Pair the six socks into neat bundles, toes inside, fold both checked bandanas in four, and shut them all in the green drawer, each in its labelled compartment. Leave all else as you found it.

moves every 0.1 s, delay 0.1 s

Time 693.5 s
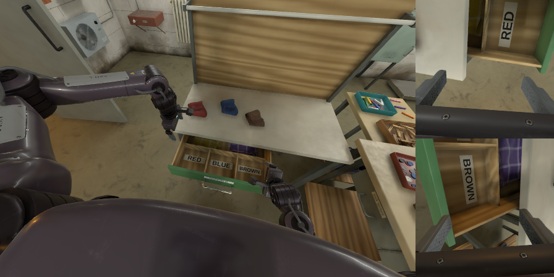C556 R560657307511579560515439578098e577607187 L456636357503599517481517403109e394547307 E512556

R505476527487500502500e436537553
R504478528487500503500e444529565
R503480529488500503500e463518570
R504481531488500503500e481508570
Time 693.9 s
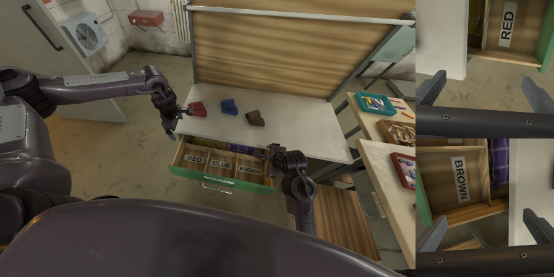C556 R562645322508590542517457589109e554622209 L456636357503599517481517403109e394547307 E512556

R505482531488500503500e493501567
R505484527490500502500e499496559
R504486523492500501500e503494548
R503490516494500501500e504493534
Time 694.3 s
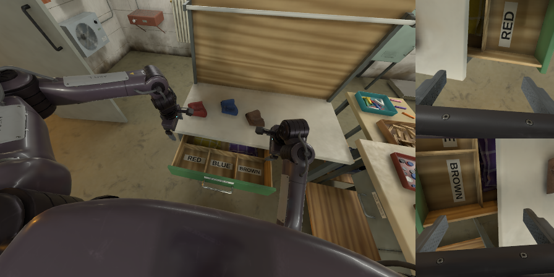C556 R564638335504596526518473595109e548623236 L456636356503599517481517403109e394547306 E512556

R502493510496500501500e503494522
hold
R501499500
hold
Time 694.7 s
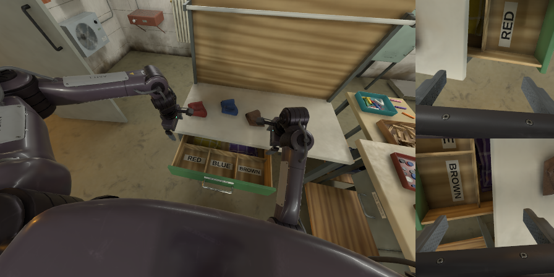C556 R564636339503598521518479596109e549621246 L456636356503599517481517403109e394547306 E512556

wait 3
R501500499
R502500499
hold
R501499499
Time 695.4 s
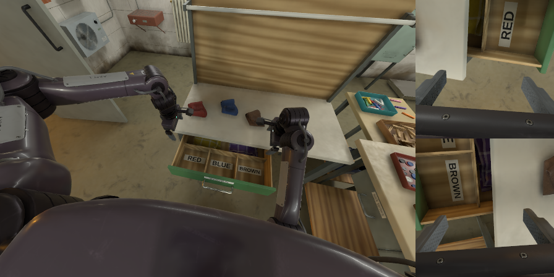C556 R564636339503598521518478596109e549621246 L456636357503599517481517403109e394547306 E512556

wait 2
B502500500
B508500500
B516500500
B525500500
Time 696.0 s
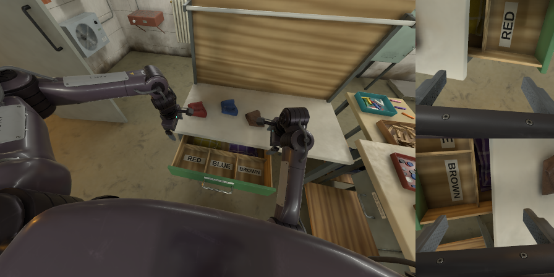C556 R564636340504598522518478596109e549621248 L456636357503598517481517403109e394547308 E512556

B532500500
B538501500
B543501500
B546500499
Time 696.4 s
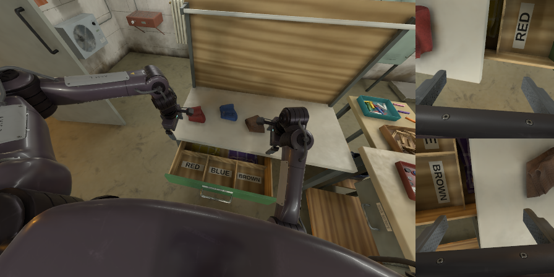C556 R564637340503598521518478596109e549621247 L456636357503599517481517403109e394547307 E512556

B547500499
B547501500
B546501500
B543500500
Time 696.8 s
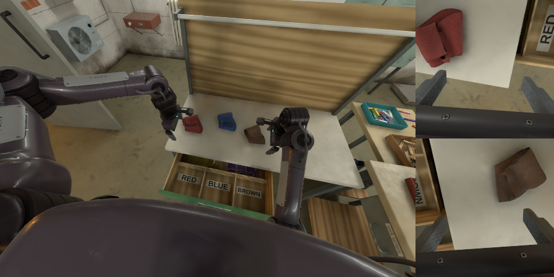C556 R564636339503598521518478596109e549621247 L456636357503599517481517403109e394547306 E512556

B539500500
B533500500
B526500500
B518500500
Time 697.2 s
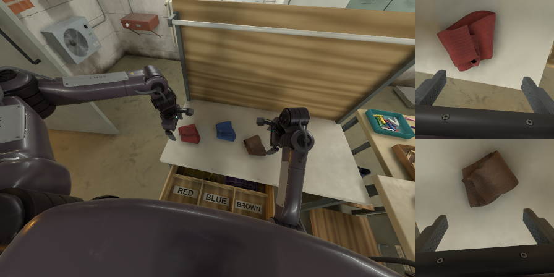C556 R564636339503598521518478596109e549621245 L456636356503599517481517403109e394547305 E512556

B510500500
hold
hold
hold
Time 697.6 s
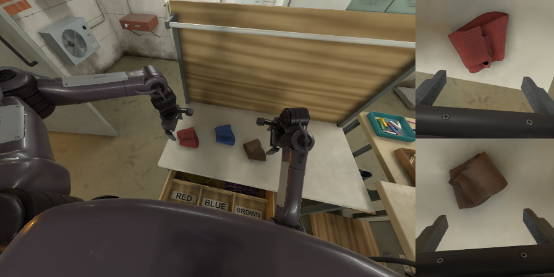C556 R564636338503598521518478596109e549621245 L455636356503599517481517403109e393546305 E512556

hold
hold
hold
hold
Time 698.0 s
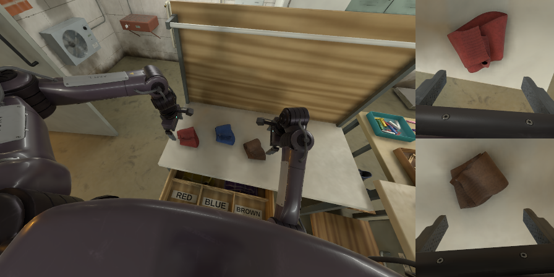C556 R564636339503598521518478596109e549621247 L456636357503599517481517403109e394547307 E512556

hold
hold
hold
hold
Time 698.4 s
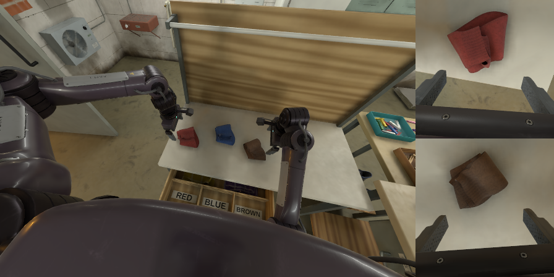C556 R564636339504598522518478596109e549621247 L456636356503599517481517403109e394547306 E512556

Re509500500
Re516500499
Re517500499
Re515499501
